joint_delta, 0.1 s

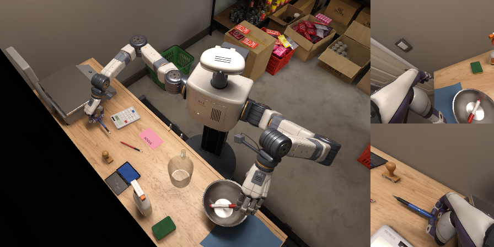R joints 92 120 -92 117 -93 51 -157, 354 -549 47, 7 19 -98, 94 -35 0, 0, tips 18 35 106, 19 55 108, 7 44 66, -10 40 59, -21 40 53. L joints 133 53 -87 92 94 -97 40, 515 280 389, 0 0 -100, -100 0 0, 96, tips 15 12 123, 21 -106 124, 4 -106 125, -13 -107 122, -28 -104 102. Torso joints 592. Base. Camera 873 216 1270, -49 -23 -84, -45 90 2

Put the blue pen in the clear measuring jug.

R499500508499506507499500t500509496i501492495m500500498r500501498l500500499 B500500500
